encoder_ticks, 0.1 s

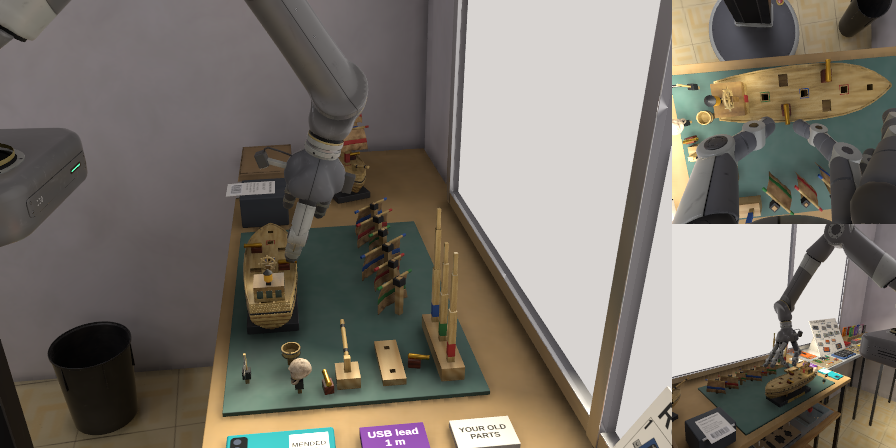R joints -23 44 -5 105 -1 57 -95, 482 182 146, -31 3 -95, 3 100 2, 24, tips 0 -24 176, 30 124 157, 0 23 178, -30 123 159. Torso joints 846. Base. Camera 598 -830 668, -4 90 -43, 100 3 -3
1788,2547,1993,3239,2032,2699,963,24,0,-24,176,30,124,157,0,23,178,-30,123,159,846,0,0,2048

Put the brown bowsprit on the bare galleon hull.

1812,2518,1950,3282,2117,2639,1036,27,0,-26,176,30,124,157,0,24,177,-30,126,156,845,0,0,2048
